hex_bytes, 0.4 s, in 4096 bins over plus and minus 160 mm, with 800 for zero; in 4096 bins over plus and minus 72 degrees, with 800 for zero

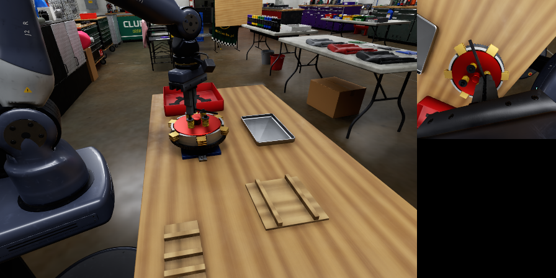R -59 267 623, 1 100 0, -52 1 -85, 4. Base. Camera 1228, -2 51 86, 100 4 0

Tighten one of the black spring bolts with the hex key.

7E7845801800804CEFFF9800800800
